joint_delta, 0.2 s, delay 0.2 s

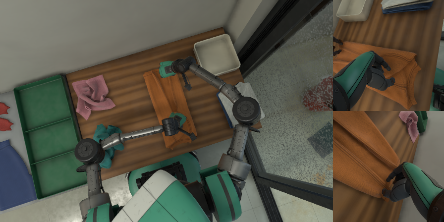R joints 107 41 -119 74 121 -40 -74, 636 -208 30, 32 -21 -92, 11 98 -19, 12, tips 15 28 124, 15 66 126, 7 44 75, -10 41 66, -21 39 60. L joints 83 5 -89 101 64 -77 52, 335 -161 48, -31 17 -93, -64 69 34, 12, tips 15 -28 124, 15 -66 126, 7 -44 74, -10 -40 66, -21 -39 60. Torso joints 205. Base. Camera 262 -72 1164, 16 -5 -99, -31 -95 0

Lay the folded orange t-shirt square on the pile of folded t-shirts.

R497476529461532461491501t500500500i500500500m500500500r500500500l500499500 L497566505562498500496499t500500500i500500500m500501501r500500500l500500500
